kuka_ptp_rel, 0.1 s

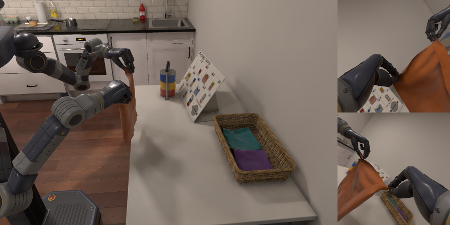R joints 54 57 -48 105 86 -54 -20, 540 -128 1184, 47 53 -71, 47 53 71, 0, tips 15 38 126, 24 47 125, 8 48 126, -10 43 56, -22 42 51. L joints 48 51 -44 116 57 -59 2, 538 124 1184, 58 -40 -71, -59 40 -70, 0, tips 15 -36 126, 22 -49 125, 8 -48 126, -10 -43 56, -22 -42 51. Torso joints 592. Base. Camera 635 -859 1604, 6 83 -55, 100 -7 0

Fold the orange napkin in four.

L: GRIP(0.4)
